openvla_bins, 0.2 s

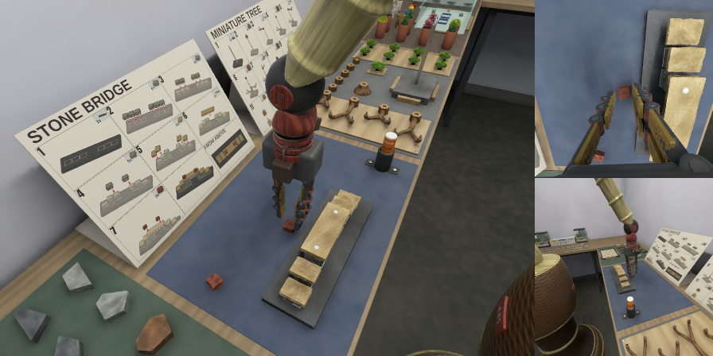R 46 68 640, 3 71 70, 89 30 -34, 29. Base. Camera 545, -4 -72 -70

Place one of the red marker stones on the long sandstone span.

129 136 136 128 128 128 57 128 128 128
